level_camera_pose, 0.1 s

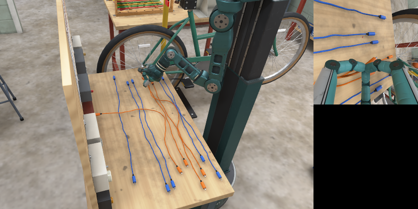R -23 869 1187, -44 78 44, 35 -30 89, 1, tips 0 -9 137, 5 3 135, -10 5 137. Base. Camera 938, 3 66 75, 100 -5 0
R494717547456578544535470589001t500500500i500500500m500500500 B500500500

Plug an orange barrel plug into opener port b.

R490717537448577537522470593000t500508495i493496495m510494493
